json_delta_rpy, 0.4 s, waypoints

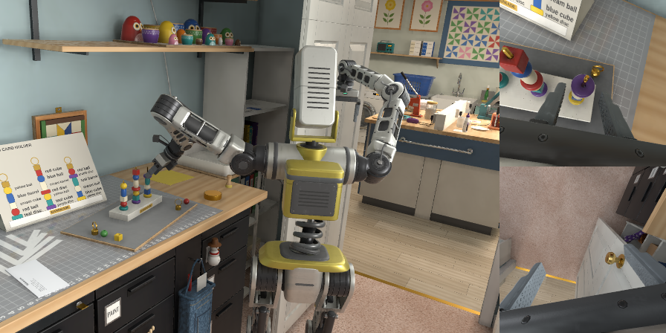R 471 -172 394, 0 0 -100, 0 100 0, 110. L 324 589 140, 23 63 -74, 94 -34 0, 47. Base. Camera -1425 215 719, 96 -1 -29, 1 -100 7

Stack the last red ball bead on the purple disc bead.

{"right": {"position": {"x": -0.3, "y": -0.8, "z": 0.0}, "rotation": {"roll": 0.1, "pitch": 0.0, "yaw": 0.0}}, "left": {"position": {"x": 6.1, "y": -81.6, "z": -33.6}, "rotation": {"roll": 0.0, "pitch": 0.5, "yaw": 0.0}, "grip": 0.39}}
